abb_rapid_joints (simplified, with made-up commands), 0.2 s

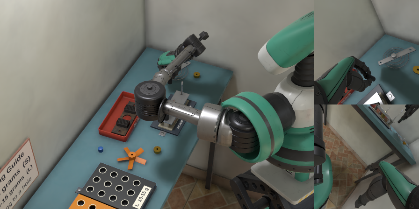R joints -41 43 3 136 43 -45 -24, 262 -200 694, 0 0 -100, 70 71 0, 96, tips 15 -12 123, 21 106 124, 4 106 125, -12 107 122, -28 104 102. L joints 95 33 -92 100 49 -86 89, 576 87 900, 1 0 -100, -94 -35 -1, 9, tips 15 -34 124, 24 -58 125, 6 -58 125, -10 -41 57, -21 -40 52. Torso joints 216. Base. Camera -554 938 2123, 59 -41 -70, -57 -82 0
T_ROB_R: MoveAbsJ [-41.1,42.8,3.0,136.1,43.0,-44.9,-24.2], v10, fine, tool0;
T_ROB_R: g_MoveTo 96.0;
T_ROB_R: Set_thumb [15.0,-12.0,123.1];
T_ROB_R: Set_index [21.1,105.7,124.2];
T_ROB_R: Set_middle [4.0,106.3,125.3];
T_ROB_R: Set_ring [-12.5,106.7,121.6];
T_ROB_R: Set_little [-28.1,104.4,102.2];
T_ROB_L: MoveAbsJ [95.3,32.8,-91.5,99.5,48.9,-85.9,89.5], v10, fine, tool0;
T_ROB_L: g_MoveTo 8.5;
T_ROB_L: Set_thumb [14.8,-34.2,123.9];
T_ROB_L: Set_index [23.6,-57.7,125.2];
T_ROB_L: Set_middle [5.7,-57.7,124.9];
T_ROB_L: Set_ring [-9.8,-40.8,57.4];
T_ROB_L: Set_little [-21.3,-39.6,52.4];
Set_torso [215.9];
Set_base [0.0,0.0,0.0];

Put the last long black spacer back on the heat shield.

T_ROB_R: MoveAbsJ [-41.0,42.8,2.9,135.9,43.0,-44.8,-24.2], v10, fine, tool0;
T_ROB_R: Set_thumb [14.9,-12.0,123.1];
T_ROB_R: Set_middle [3.9,106.3,125.3];
T_ROB_R: Set_ring [-12.6,106.7,121.6];
T_ROB_R: Set_little [-28.2,104.3,102.2];
T_ROB_L: MoveAbsJ [99.0,35.0,-88.5,106.6,53.2,-92.4,90.4], v300, fine, tool0;
T_ROB_L: g_MoveTo 0.0;
T_ROB_L: Set_thumb [16.1,-47.2,119.7];
T_ROB_L: Set_index [22.6,-50.3,123.1];
T_ROB_L: Set_middle [5.6,-52.2,122.6];
T_ROB_L: Set_ring [-9.8,-41.8,56.5];
T_ROB_L: Set_little [-21.3,-40.6,51.6];
Set_base [0.0,-0.1,0.0];
